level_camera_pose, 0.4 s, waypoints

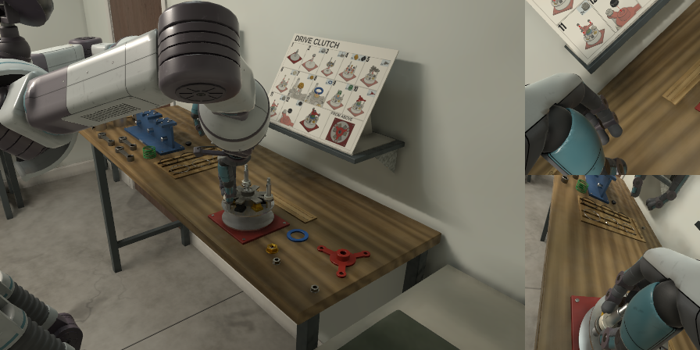R -94 587 1127, 0 100 3, -13 -3 99, 17, tips 22 39 153, 34 78 154, 9 74 154. L -176 497 1410, -3 100 1, -93 -3 -38, 29, tips 21 -33 153, 33 -82 155, 9 -82 155. Base. Camera 702, 0 42 91, 100 0 0
R476647532500600503487497599017t500500500i500500500m500500500 L456624603497600501407497462029t500500500i500500500m500500500 B500500500

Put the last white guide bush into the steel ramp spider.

R477647532500600503487497599020t500498500i500502500m500503500 Lt500499500i500501499m500501499
